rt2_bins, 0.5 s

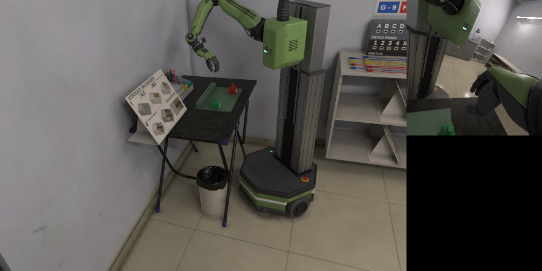R 350 -229 964, -18 18 -97, -22 95 22, 31, tips 15 24 125, 23 70 125, 7 70 125, -10 40 65. Base. Camera 1131 1383 1628, -33 -78 -53, -90 42 -6

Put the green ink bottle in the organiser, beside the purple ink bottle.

0 128 128 110 128 128 128 171 128 128 128 128 128 128 128 128 128 128 128 128 128 128 128
